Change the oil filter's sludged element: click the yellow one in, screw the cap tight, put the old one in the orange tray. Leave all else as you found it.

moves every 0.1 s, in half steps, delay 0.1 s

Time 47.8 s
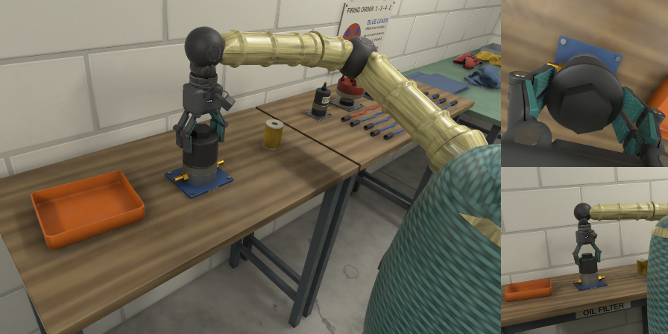C533 R481614450500600500431500427089e586568509

R499498497500396500500
R499498497500400500500
R499498497500418500500
R501498498500438500500
R501500498500464500500
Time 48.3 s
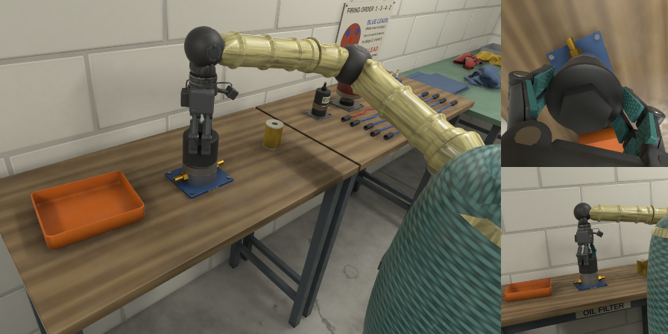C533 R481614450500600500510500400089e584574509

hold
hold
R501500498500500500512
hold
hold
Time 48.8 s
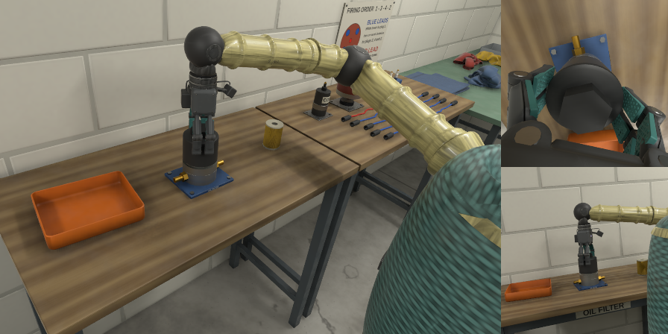C533 R481614449500600499520499402100e584575510

hold
R497500501500504500500
R498500499500524500500
R500498500500550500500
R501498498500576500500e504486498
